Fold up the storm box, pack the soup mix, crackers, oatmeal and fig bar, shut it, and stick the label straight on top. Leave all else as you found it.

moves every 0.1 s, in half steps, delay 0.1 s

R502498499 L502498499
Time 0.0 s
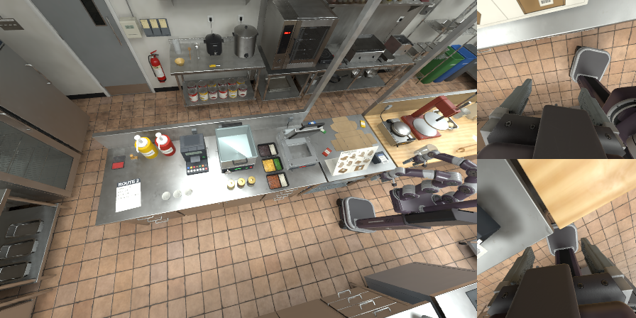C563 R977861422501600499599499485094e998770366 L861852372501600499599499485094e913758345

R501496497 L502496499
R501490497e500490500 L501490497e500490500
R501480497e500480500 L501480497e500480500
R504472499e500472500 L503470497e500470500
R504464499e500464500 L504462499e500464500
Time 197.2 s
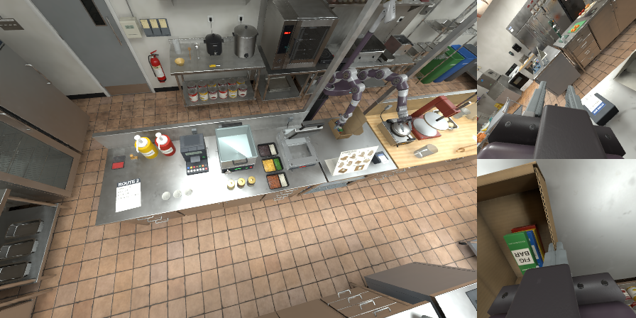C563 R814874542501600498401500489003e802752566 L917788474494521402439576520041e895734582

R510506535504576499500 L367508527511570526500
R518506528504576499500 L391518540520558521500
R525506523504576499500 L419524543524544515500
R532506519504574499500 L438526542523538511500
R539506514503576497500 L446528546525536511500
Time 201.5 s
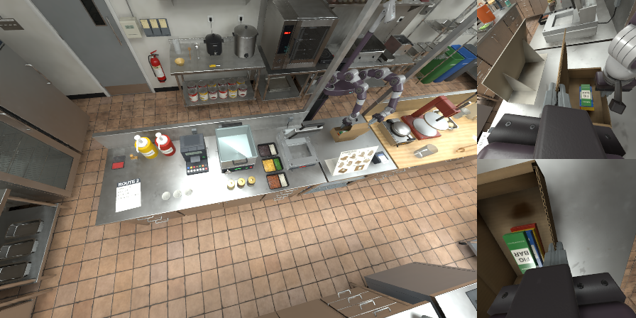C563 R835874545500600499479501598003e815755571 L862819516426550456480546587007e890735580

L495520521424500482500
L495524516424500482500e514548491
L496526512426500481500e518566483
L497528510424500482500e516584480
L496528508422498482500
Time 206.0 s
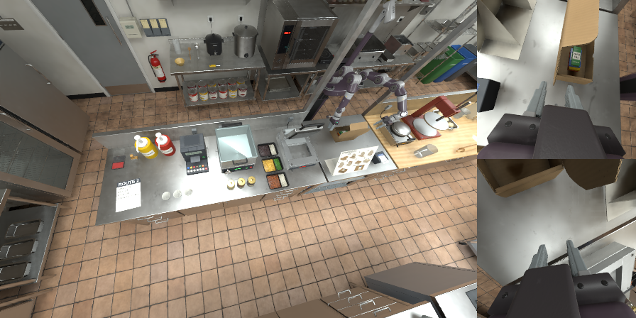C563 R776847518502596471503471405040e774728564 L893830518437577486478500598039e901748577

R487434346444506496500
R494424352442504492500e491558518 Le499502498
R503416361445500487500e492538488
R527414376450492477500e492518465 Le499504496
R555416394454482465500
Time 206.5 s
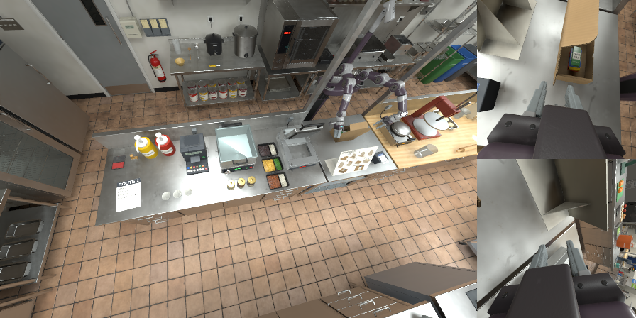C563 R775831478506572430500430428040e772740568 L893830518437577486478500598039e901748577

R575422423464472457500
R585430452476466455500
R589442482489458455500
R589458507502452457500
R581478531519450462500
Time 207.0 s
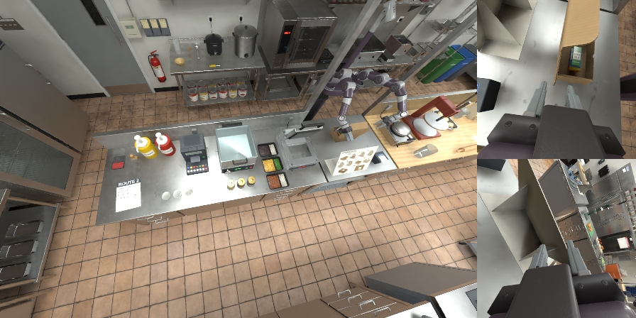C563 R796812460549542424487417446040e769742558 L893830518437577486478500598039e901748577

R567498553532450470500
R546518573547450482500
R524532583554454492500
R503536575552468503500
R488534563544478510500
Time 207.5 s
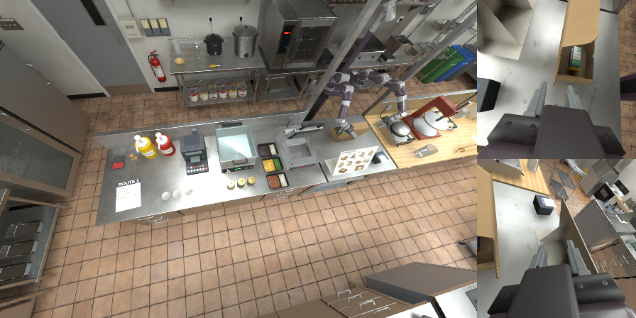C563 R808816475580550467501443418040e766746552 L893830518437577486478500598039e901748577

R481530555540484512500
R476530553539486514500
R464534555539490521500
R453536554540494524500
R449532549541496526500
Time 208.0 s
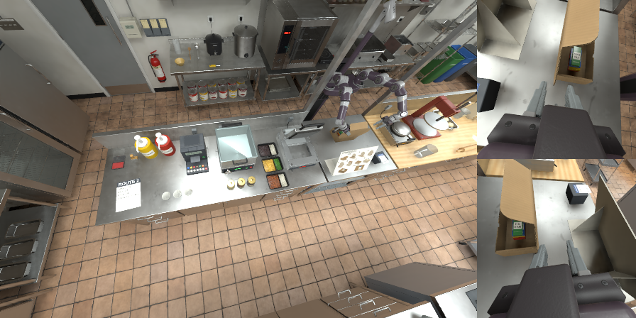C563 R800825489574567497518476405040e764749550 L893830518437577486478500598039e901748577

R455526543537496527500
R472516529524498519500
hold
hold
hold
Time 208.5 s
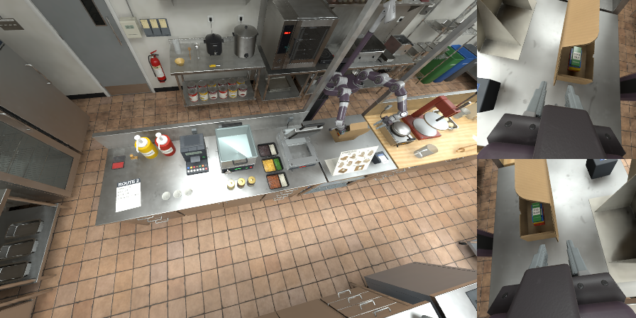C563 R792830496563577514522499402040e763751549 L893830518437577486478500598039e901748577

hold
hold
R503498503
L501498504
hold
hold
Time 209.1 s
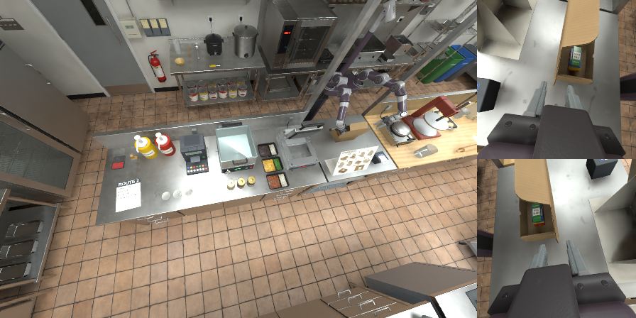C563 R793829496563577514522499402040e763751549 L893830518437577486478500598039e902748577

hold
R513516508 L485514501
R528534514502502499497 L472530497500502500500
R537546515 L462542494
R538548512 L461544492499502498496
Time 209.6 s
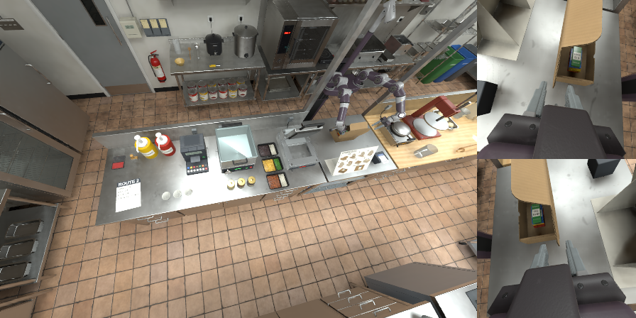C563 R797834498563576514521500402037e764753548 L890834517437576486479500598039e901750576

R531538510 L469536496
R520524510 L478524499
R511510507 L488512502
R504502505498500501497
hold
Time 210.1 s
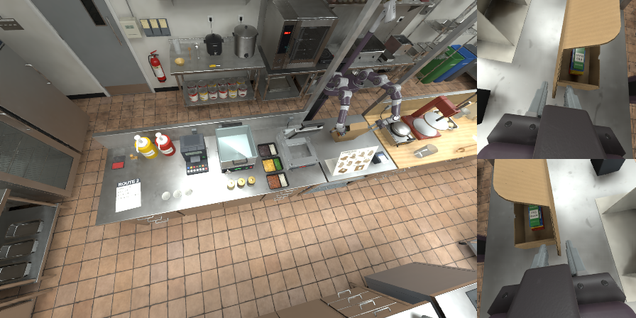C563 R803842499563576514521500402037e768757548 L884842516438577487480500598035e897754574

R499498503500500500486 L499496503500500500485
hold
hold
hold
R501496502498500501480 L501498504500500500480
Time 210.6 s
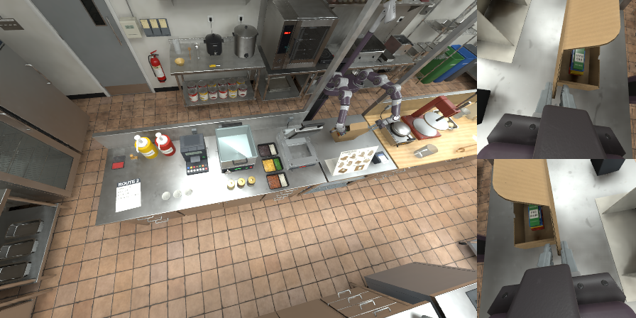C563 R803842499563576514521500402020e768757548 L884842516438577487480500598020e897754574

hold
R499498504500500500500
L499498503
hold
hold
hold
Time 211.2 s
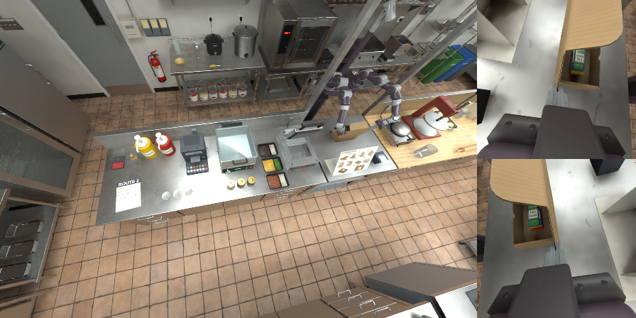C563 R803842499563577513521500402002e768757548 L884842516438577487480500598002e897754574

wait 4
R498496511500518500500 L497498510498482501500
R498496520499538498500 L493498517498462501500
R500496530499554496500 L488498527497446503500
R502496535499564496500 L484498533495436504500
R505498540496570495500 L478498533492430503500
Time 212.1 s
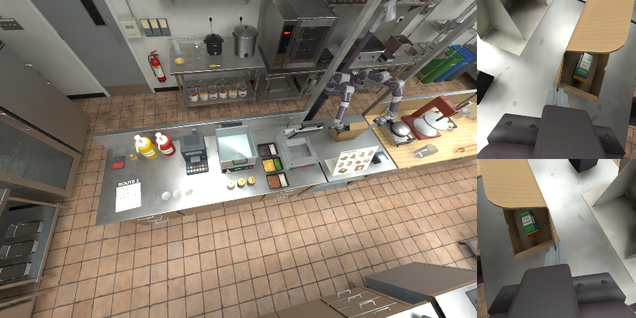C563 R803842503565576493492498400002e767747551 L882842519444576467452502588002e897745577

R510500541496570493500 L474502534492430503500
R513504544493570492500 L469506534491432503500
R516506541490566491500 L469508532489434504500
R520508540490564489500 L465510529485436505500e436508492
R521510537487564486500e532508525 L465512527481436507500e426524483
